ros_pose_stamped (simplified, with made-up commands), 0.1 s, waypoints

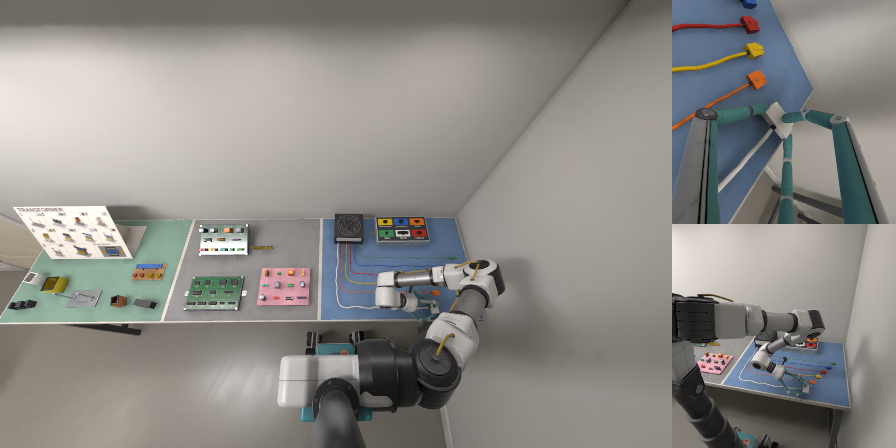R 263 -450 41, -1 -85 -53, -87 -25 42, 34, tips 0 -33 198, 3 2 192, -26 23 199. Base. Camera 40 -10 1195, 49 0 -87, -1 -100 0
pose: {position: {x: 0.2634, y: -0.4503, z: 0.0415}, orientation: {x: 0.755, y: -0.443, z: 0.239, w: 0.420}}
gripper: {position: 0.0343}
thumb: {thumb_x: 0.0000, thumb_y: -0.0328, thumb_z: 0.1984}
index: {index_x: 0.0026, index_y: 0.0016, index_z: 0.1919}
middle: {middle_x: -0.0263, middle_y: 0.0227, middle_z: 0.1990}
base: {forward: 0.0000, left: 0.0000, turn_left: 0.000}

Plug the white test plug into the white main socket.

pose: {position: {x: 0.2634, y: -0.4503, z: 0.0595}, orientation: {x: 0.756, y: -0.446, z: 0.234, w: 0.418}}
gripper: {position: 0.0192}
thumb: {thumb_x: 0.0000, thumb_y: -0.0106, thumb_z: 0.1933}
index: {index_x: 0.0023, index_y: 0.0015, index_z: 0.1915}
middle: {middle_x: -0.0075, middle_y: -0.0075, middle_z: 0.1905}
base: {forward: 0.0000, left: 0.0003, turn_left: 0.000}
